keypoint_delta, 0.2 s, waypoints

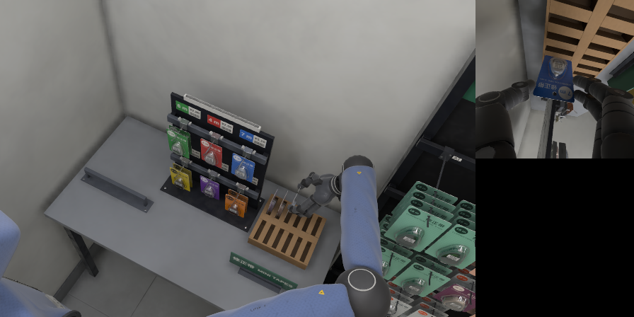R 320 1357 779, -49 84 23, -31 7 -95, 69, tips 0 -47 176, 15 42 176, -15 47 177. Base. Camera 1533, 6 82 56, 100 -8 0

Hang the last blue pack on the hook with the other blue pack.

R494460486501501490503499520t500503500i500500501m500495500 B500500500
